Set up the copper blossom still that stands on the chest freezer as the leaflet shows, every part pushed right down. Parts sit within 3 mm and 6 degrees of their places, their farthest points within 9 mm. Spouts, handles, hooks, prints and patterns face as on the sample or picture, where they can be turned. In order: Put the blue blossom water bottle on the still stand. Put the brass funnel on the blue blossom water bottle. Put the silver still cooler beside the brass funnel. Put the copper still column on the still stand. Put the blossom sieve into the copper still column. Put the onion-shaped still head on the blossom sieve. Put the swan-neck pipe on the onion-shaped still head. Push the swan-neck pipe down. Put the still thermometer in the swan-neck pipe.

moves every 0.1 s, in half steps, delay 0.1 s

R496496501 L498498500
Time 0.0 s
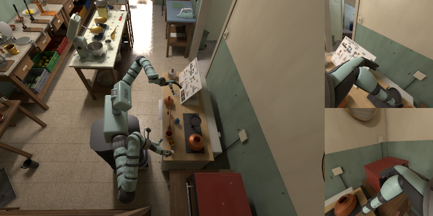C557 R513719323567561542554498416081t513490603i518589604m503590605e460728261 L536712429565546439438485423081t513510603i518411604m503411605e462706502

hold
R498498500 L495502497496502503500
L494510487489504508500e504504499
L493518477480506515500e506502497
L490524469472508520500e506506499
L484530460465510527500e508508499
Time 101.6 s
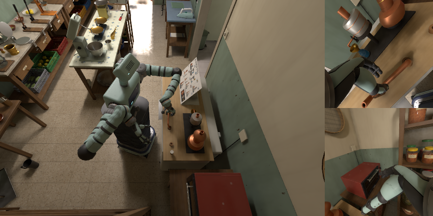C557 R488701335579561504507498400081t513490603i518589604m503590605e404704310 L525782416474596505404474501029t512482604i517440605m503441605e538721485

L494530503
L496520503
L496512503
hold
hold
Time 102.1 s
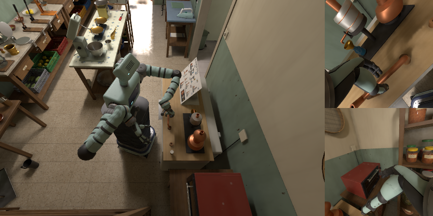C557 R489701335579561504507498400081t513490603i518589604m503590605e404704310 L525788416474596505404474501029t512482604i517440605m503441605e538726484

hold
Lt500496500i500504500m500505500
hold
Lt500496500m500505500
Lt500497500i500504500m500505500
Lt500497500i500504500m500505500
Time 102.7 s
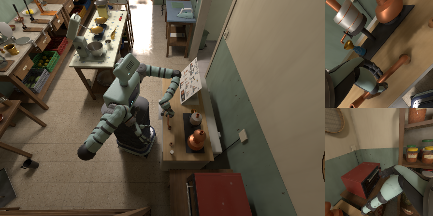C557 R488701335579561504507498400081t513490603i518589604m503590605e404704310 L524788416474596504404474501021t513478604i517444605m503446605e538726484

Lt500497500m500505500
Lt500497500i500504500m500500499
Lt500497500i500504500m500499499
Lt500497500i500504500
Lt500497500i500499500
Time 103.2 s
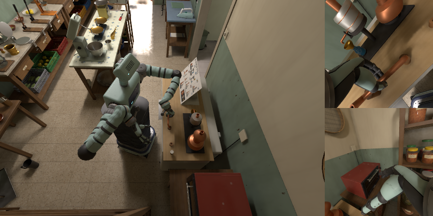C557 R489701335579561504507498400081t513490603i518589604m503590605e404704310 L525788416474596504404474501013t513473604i517448606m503447605e538726484

Lt500497500
Lt500496500
Lt500499500i500504499
Lt500495498i500508498m500502499
Lt501491496i500510497m500504498
Lt501490496
Lm500503499
L498498502
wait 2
L498500502t500495499i500504499m500501500
L498502502t500501500i500501500m500500499
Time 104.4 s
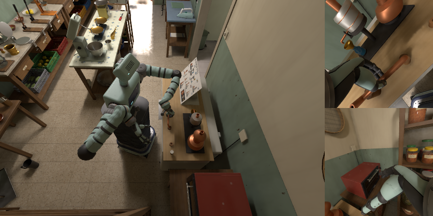C557 R488701335579561504507498400081t513490603i518589604m503590605e404704310 L525788416474596504404474501010t513471604i518449605m503448604e538726484

Li500499500m500499500
Lt500501500i500498500m500498500
hold
hold
Lt500502500i500503500m500501501
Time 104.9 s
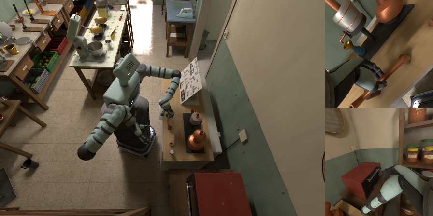C557 R489701335579561504507498400081t513490603i518589604m503590605e404704310 L525789416474596505404474501014t513473604i518447605m503446604e538726484

L499498504i500505500m500503501
hold
Li500499500m500505501
Lt500501501m500505500
Lt501495499i499506498m500502499
Lt502483495i499514496m501505497
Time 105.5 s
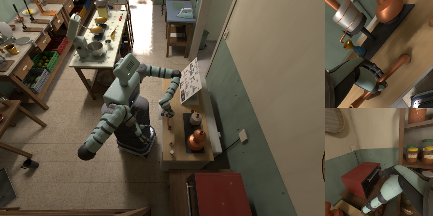C557 R489701335579561504507498400081t513490603i518589604m503590605e404704310 L525789416474596504404474501014t512475604i518448606m503449606e538726484

Lt503473488i498521491m501509494
Lt504471486i499521490m501510494
Li497521490m500511495
Lt503471486m500510496
hold
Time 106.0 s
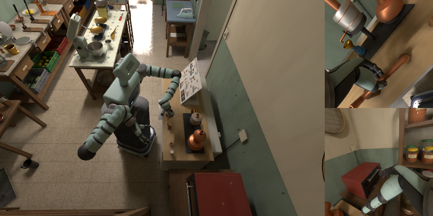C557 R488701335579561504507498400081t513490603i518589604m503590605e404705310 L525789416474596504404474501009t513472604i518451605m504451605e538726484

hold
hold
L496490503
L496480503
L498468502
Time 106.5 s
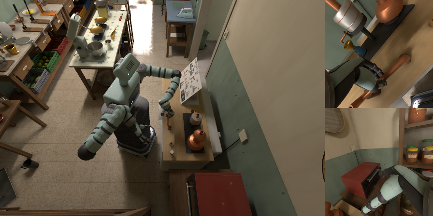C557 R489701335579561504507498400081t513490603i518589604m503590605e404705310 L524788416474596504404474501009t513472604i519451605m503450605e538726484

L500454502
L500436502e501462504
L500420502
L498410502
L499402504
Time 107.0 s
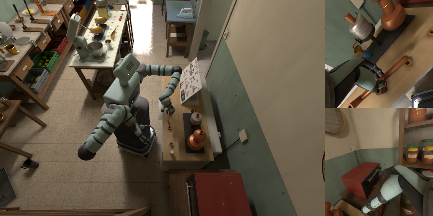C557 R489701335579561504507498400081t513490603i518589604m503590605e404705310 L525772416474596504404474501009t513472604i519451605m503450605e538716485

L498402502
L498410502e489448508
L498432502e491466505
L500456502t504472487i497522489e492474501
L500478502e496488499
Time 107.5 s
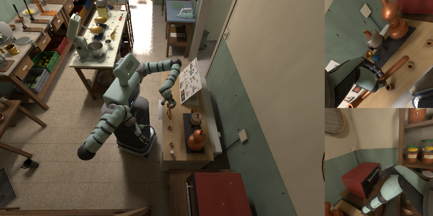C557 R488701335579561504507498400081t513490603i518589604m503590605e404704310 L524750416474596504404474501009t513472604i519451605m503450605e535699486

Le498494498
hold
hold
R497494505 L499494504e498494502
R497482505e496488503 L499484504e486460504
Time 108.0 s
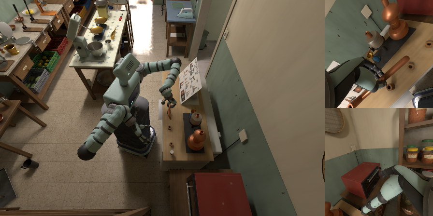C557 R488701335579561504507498400081t513490603i518589604m503590605e404704310 L524749416474596505404474501009t513472604i519452605m503450605e534697486

R495468505e492472503 L499470504e476432505
R495458505e489458506 L497456505e472422504
R495452505e489450508 L496450503e474424504
R496458503500500498500e489454506 L496456503e480438501
R498454502e487450506 L498456502e482440500
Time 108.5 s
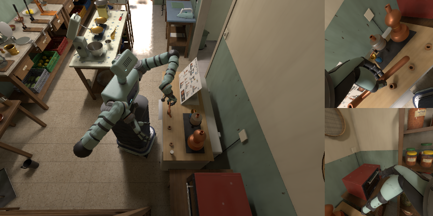C557 R488691336580560504507498400081t513490603i518589604m503590605e402696312 L524739416474596504404474501009t513472604i519452605m503450605e528680487

R500456502e489448508 L500458502e482442500
R500462502e491452505 L500460502e486448500
R499458504e491450505 L501458504e486448500
R499454504e491448505 L501456504e486446500
R499458504e493450505 L499456504e488448500
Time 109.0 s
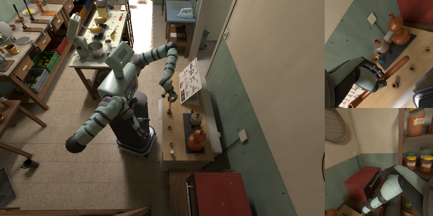C557 R488680336580560504507498400081t513490603i518589604m503590605e398682313 L524728416474596505404474501009t513472604i519452605m503450605e523664487

R498458502e493448505 L498456502e488446498
R500456502e493448505 L500456502e488446498
R500454502500500502500e495448505 L500456502e488446498
R499456504e495452505 L498458502e488448498
R499462504e494458503 L499462504e490452497
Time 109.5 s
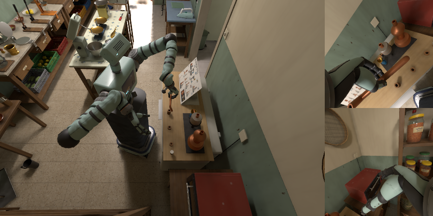C557 R488668335579561504507498400081t513490603i518589604m503590605e396667315 L524716416474596504404474501009t513472604i519452605m503450605e520648487

R500468502e496462501 L499466504e492454497
R500474502e498468498 L500474502e495458493
R499486504 L500486502t505472486i497523488m501509495e495472493
Le495488497
hold
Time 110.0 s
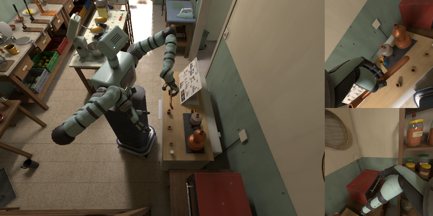C557 R488662335579561504507498400081t513490603i518589604m503590605e395657315 L525710416474596504404474501009t513472604i519452605m503451605e517637486

hold
hold
hold
B502497494
Lm501508496 B506489481
B510480464
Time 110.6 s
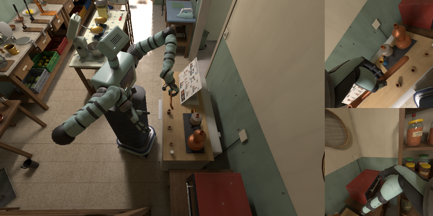C557 R488662335579561504506498400081t513490603i518589604m503590605e395658315 L525710416474596504404474502009t513472604i518452605m503451605e517637484

R498500486 B513472450
B516466440
B518464435
B518464436
B516467442
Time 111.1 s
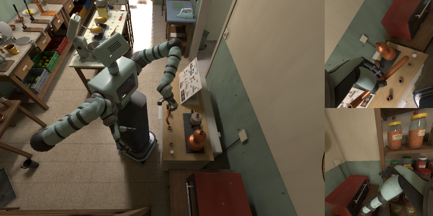C557 R468662307579561488487498401081t513490603i518589604m503590605e372658306 L519710380475596510406473521009t513472604i518451605m504451605e525637449

B512473453
B508482467
B504491483
B504496490
Lm500508497 B509492481
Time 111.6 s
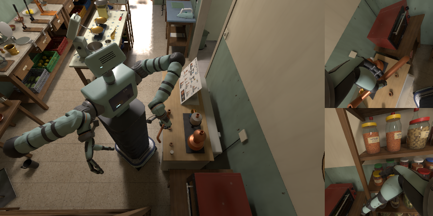C557 R446663289576561477472498404081t513490603i518589604m503590605e353657304 L509710352477596514410474535009t513472604i518451605m504451605e527636422

B517485465
B524478451
B528473441
B529471436
B529471437
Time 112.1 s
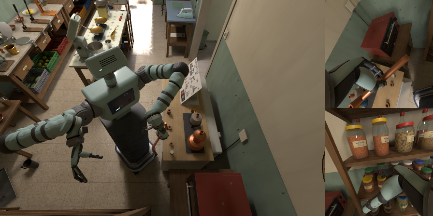C557 R432662276571561465458497409081t513490603i518589604m503590605e340659302 L502710330479596516416474548009t513472604i518451605m504450605e528637392

B526474443
B520480454
B513487470
B506494487
hold
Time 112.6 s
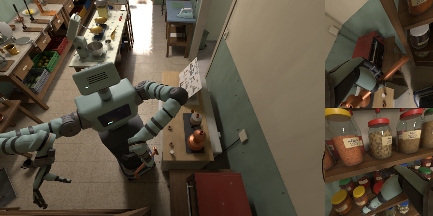C557 R405663258564561453441499419081t513490603i518589604m503590605e322657304 L485710297483596521427474563009t513472604i518451605m504450605e525636357

hold
hold
hold
hold
hold
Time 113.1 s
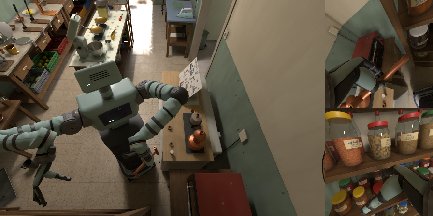C557 R406662260563561452441498419081t513490603i518589604m503590605e321658304 L486710298483596520427474563009t513472604i518451605m504450605e524637356

hold
hold
hold
L512494515500506500500
L523492521500512502500
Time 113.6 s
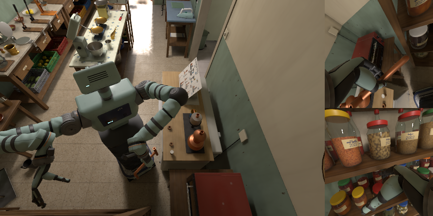C557 R405662259563561452441498419081t513490603i518589604m503590605e321658304 L485710298483596520427474563009t513472604i518451605m504450605e524637356

L539492533503520504500
L555494547505530503500
L562496554505534503500
L562496554505536503500
L557498551505538503500
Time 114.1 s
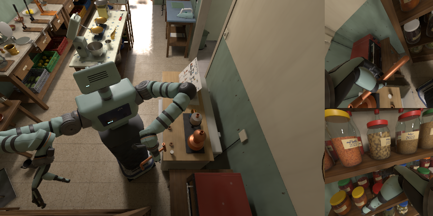C557 R405662259563561452441498419081t513490603i518589604m503590605e321658304 L497709307486595526444470577009t513472604i518451605m504450605e538640369

L553500547504536501500
L551500546506536501500
L548500544506536501500
L548500542506536501500
L548500542506538501500
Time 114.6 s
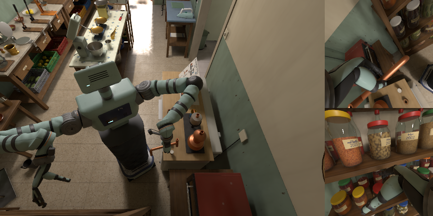C557 R406662259563561452441498419081t513490603i518589604m503590605e321658304 L512710321494594534474466590009t513472604i518451605m504450605e550649388

L548500544506538501500
L546502544506536501500
L544502542506536499500
L544502540506538499500
L544502540506538499500
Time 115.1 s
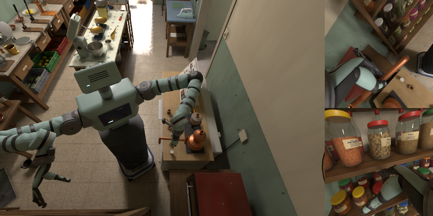C557 R406662259563561452441498419081t513490603i518589604m503590605e321658304 L526711332506592539507461592009t513472604i518451605m504450605e553655404

L542502541506536497500
L542502541506536497500
L544502540506538497500
L544502540506538497500
L544504542506536497500
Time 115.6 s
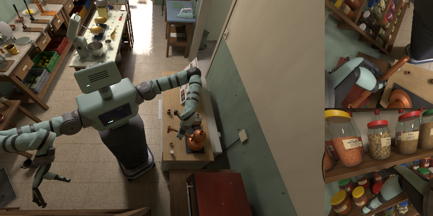C557 R406662259563561452441498419081t513490603i518589604m503590605e321658304 L538713343521590538538456581009t513472604i518451605m504450605e553658416

L544504542506536497500
L544504542505536495500
L544506542503536495500t505472487i498524487m500507497
L544506542503538495500
L544508544505538495500
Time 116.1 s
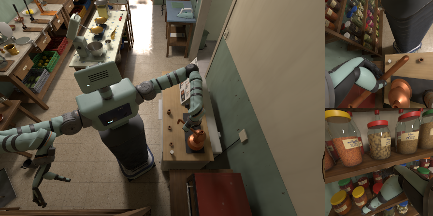C557 R406662259563561452441498419081t513490603i518589604m503590605e321658304 L552715355536588532562452562009t513472604i518451605m504450605e551659425

L547510546505536495500
L549510546503536494500
L549510548503536494500
L551514550503536495500
L553518549501536494500
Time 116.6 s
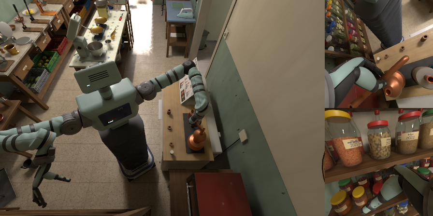C557 R406662259563561452441498419081t513490603i518589604m503590605e321658304 L565718367550585520577447535009t513472604i518452605m504450605e547660434

L553524549501536494500
L549530546501534494500
R498498500 L533528532501526496500
L514522516502516498500
L505512505
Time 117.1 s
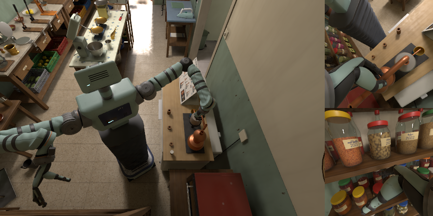C557 R406662260563561452441498419081t513490603i518589604m503590605e321658304 L579726379557582504582443509009t513472604i518451605m504450605e544660439

L500500500500502498500
hold
L496496501
hold
hold
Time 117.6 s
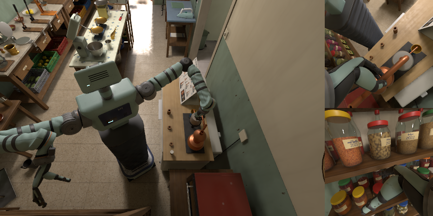C557 R406662259563561452441498419081t513490603i518589604m503590605e321658304 L580728379558582502581442507009t513472604i518451605m504450605e544660440

hold
hold
hold
L496496499
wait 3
L497502496
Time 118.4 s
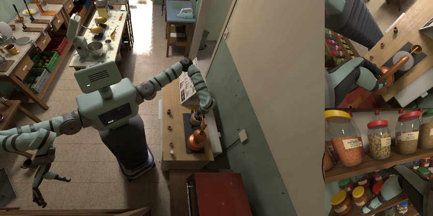C557 R406662259563561452441498419081t513490603i518589604m503590605e321658304 L580728379558582502581442507009t513472604i518451605m504450605e544660440

L497506494498502502500
L497508494496502503500
L497510494496502503500
hold
hold
